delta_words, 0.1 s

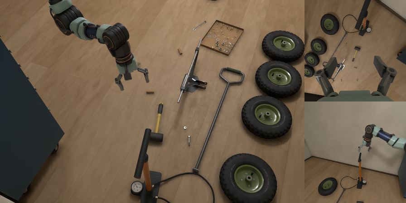R -103 848 663, 20 96 -18, -96 16 -23, 96. Base. Camera 1637, -3 83 56, 100 4 0

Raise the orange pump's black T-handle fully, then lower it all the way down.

R left 1 up 10 near 49 tipnear 3 cw 7 tipright 4
